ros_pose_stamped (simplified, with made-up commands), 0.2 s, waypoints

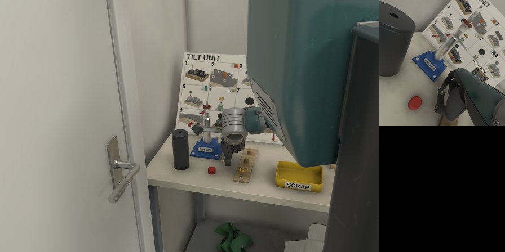R 575 27 14, 6 -1 -100, 97 -22 6, 8, tips 18 30 107, 18 62 108, 7 44 67, -10 41 60, -21 40 55. Base. Camera -420 279 666, 88 -12 -46, -16 -99 -4
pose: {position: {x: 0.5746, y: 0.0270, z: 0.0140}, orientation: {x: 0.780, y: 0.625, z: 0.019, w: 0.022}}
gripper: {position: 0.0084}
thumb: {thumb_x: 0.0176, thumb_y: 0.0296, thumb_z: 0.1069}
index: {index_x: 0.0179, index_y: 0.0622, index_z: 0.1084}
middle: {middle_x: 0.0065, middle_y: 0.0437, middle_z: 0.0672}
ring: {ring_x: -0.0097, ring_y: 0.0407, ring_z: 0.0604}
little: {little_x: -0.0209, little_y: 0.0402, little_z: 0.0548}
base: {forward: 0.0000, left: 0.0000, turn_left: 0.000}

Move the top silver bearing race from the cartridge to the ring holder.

pose: {position: {x: 0.5748, y: 0.0280, z: 0.0155}, orientation: {x: 0.780, y: 0.625, z: 0.019, w: 0.023}}
gripper: {position: 0.0000}
thumb: {thumb_x: 0.0174, thumb_y: 0.0304, thumb_z: 0.1062}
index: {index_x: 0.0187, index_y: 0.0582, index_z: 0.1063}
middle: {middle_x: 0.0065, middle_y: 0.0437, middle_z: 0.0671}
ring: {ring_x: -0.0099, ring_y: 0.0409, ring_z: 0.0600}
little: {little_x: -0.0204, little_y: 0.0402, little_z: 0.0548}
base: {forward: -0.0002, left: -0.0001, turn_left: 0.000}
